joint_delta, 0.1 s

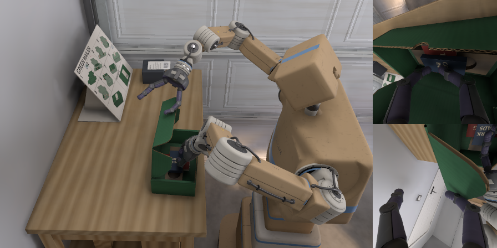R joints 119 37 -88 96 -42 14 -7, 522 -54 1093, 42 76 -49, -90 27 -34, 88, tips 0 -75 146, 0 29 147. L joints 124 5 -114 106 -43 -7 98, 449 -23 887, 42 -40 -81, 17 92 -36, 13, tips 0 15 146, 0 -15 147. Torso joints 365. Base. Camera 352 833 1825, 6 -74 -67, -100 -9 1

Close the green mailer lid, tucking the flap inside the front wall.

R475530502570523452488501t500500500i500499500 L495500497499503498498507t500507502i500500500 B500500500
